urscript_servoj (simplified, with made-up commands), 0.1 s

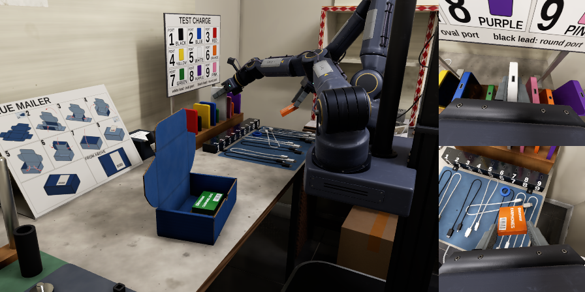R joints -1 1 -41 129 33 28 -97, 358 -342 145, 48 23 -85, 44 -90 0, 60. L joints -63 95 -73 43 25 37 48, 675 -218 163, 82 3 -58, 3 -100 0, 14. Torso joints 469. Base. Camera -110 1140 469, 47 -82 -33, -87 -50 1
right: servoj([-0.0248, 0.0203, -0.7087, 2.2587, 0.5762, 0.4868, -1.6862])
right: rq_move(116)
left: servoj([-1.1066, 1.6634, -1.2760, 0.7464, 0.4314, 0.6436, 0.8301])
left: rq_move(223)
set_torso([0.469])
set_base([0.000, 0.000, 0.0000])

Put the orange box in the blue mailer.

right: rq_move(139)
left: servoj([-1.1050, 1.6725, -1.2756, 0.7459, 0.4311, 0.6366, 0.8372])
left: rq_move(255)
set_base([0.000, 0.000, 0.0002])
